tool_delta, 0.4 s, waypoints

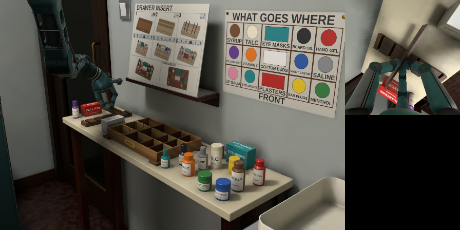R -288 455 1540, 19 97 15, -75 24 -61, 0, tips 0 -13 152, 6 3 151, -6 3 152. Base. Camera 1335, 0 31 95, 100 1 0

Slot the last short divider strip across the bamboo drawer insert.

R536493463499504523516t500520488i476487481m524485480 B500500500
